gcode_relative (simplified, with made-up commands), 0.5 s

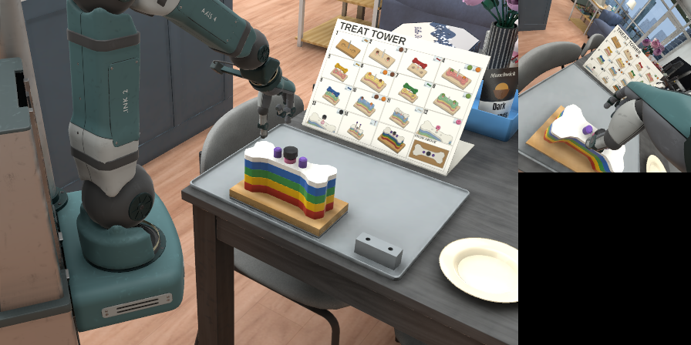R 426 232 196, 0 0 -100, 86 50 0, 45, tips 15 7 125, 15 88 125, 6 44 74. Base. Camera -29 -864 834, 30 79 -54, 94 -35 2

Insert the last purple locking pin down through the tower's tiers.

G91 G1 X-28.2 Y43.3 Z46.2 A-0.2 B-0.4 C7.1 S48.9
